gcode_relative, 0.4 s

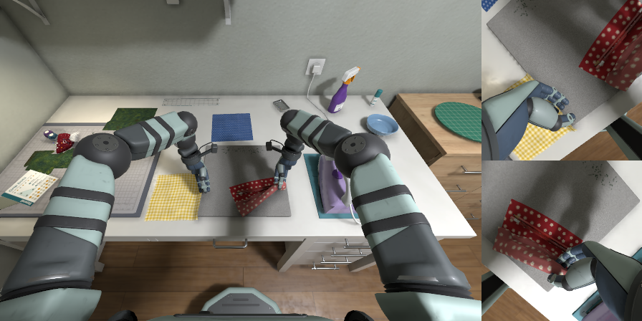R 499 -134 194, -80 16 -58, 59 3 -81, 19, tips 13 23 105, 18 55 105, 3 55 106, -10 55 102. L 484 123 194, -78 -24 -57, -59 -3 81, 18, tips 13 -24 104, 18 -55 105, 4 -55 105, -11 -55 102. Base. Head 0 52. Camera 132 0 815, 61 0 -79, 0 -100 0

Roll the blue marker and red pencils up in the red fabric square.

T1 G91 G1 X-2.3 Y-0.8 Z0.2 A0.0 B0.0 C0.0 S15.7
T2 G91 G1 X-0.8 Y0.1 Z0.2 A0.0 B0.0 C0.0 S17.7
